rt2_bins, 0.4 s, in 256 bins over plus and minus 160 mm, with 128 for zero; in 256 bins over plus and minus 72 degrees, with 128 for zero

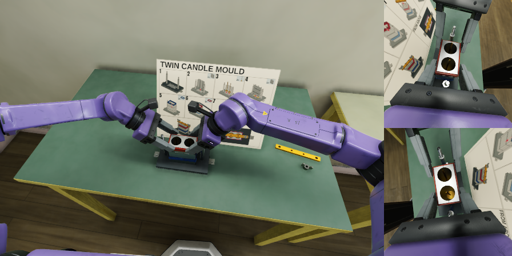R 452 23 969, 5 55 -84, 100 -9 0, 54. L 458 91 971, -7 -75 -66, -100 9 0, 54. Base. Camera 122 4 1495, 60 4 -80, 6 -100 0

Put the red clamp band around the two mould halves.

0 128 128 116 128 128 128 136 129 128 116 128 128 128 135 128 128 128
